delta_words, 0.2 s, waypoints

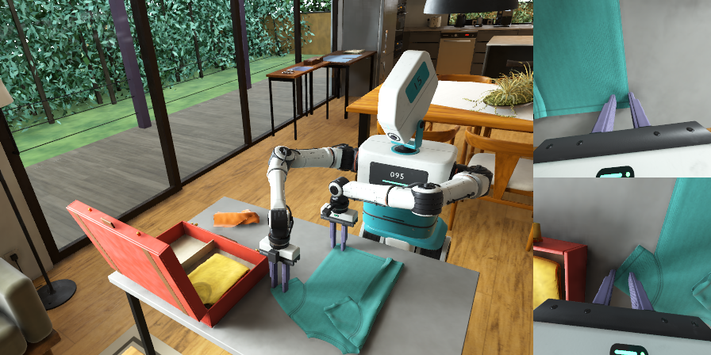R -16 877 927, -4 100 -7, 83 0 -56, 31. L 217 878 1127, 0 100 -1, -83 0 55, 29. Base. Camera 1672, -3 45 89, 100 7 0

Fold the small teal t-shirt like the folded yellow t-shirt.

R down 3 close 3 L down 3 tipaway 0 close 2
